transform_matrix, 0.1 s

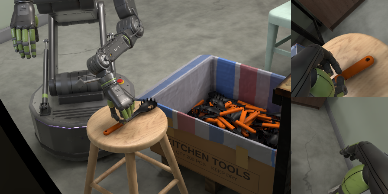R 545 -58 768, 0 -1 -100, 100 0 0, 96, tips 15 -12 123, 21 106 124, 4 106 125, -13 107 122, -28 104 102. L 585 192 463, 0 0 -100, -76 -64 0, 0, tips 18 -34 107, 19 -53 108, 6 -44 74, -10 -40 66, -21 -39 60. Camera 1905 240 1379, -85 3 -53, 8 99 -7
right matrix: 0.000 1.000 -0.004 0.545 1.000 0.000 -0.006 -0.058 -0.006 -0.004 -1.000 0.768; gripper: 0.096; thumb: 0.015 -0.012 0.123; index: 0.021 0.106 0.124; middle: 0.004 0.106 0.125; ring: -0.013 0.107 0.122; little: -0.028 0.104 0.102
left matrix: 0.644 -0.765 0.002 0.585 -0.765 -0.644 0.001 0.192 0.000 -0.002 -1.000 0.463; gripper: 0.000; thumb: 0.018 -0.034 0.107; index: 0.019 -0.053 0.108; middle: 0.006 -0.044 0.074; ring: -0.010 -0.040 0.066; little: -0.021 -0.039 0.060

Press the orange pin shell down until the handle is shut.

right matrix: 0.000 1.000 -0.005 0.545 1.000 0.000 -0.006 -0.058 -0.006 -0.005 -1.000 0.768
left matrix: 0.644 -0.765 0.002 0.585 -0.765 -0.644 0.002 0.192 0.000 -0.002 -1.000 0.460; thumb: 0.018 -0.037 0.107; index: 0.019 -0.051 0.107; middle: 0.007 -0.043 0.074
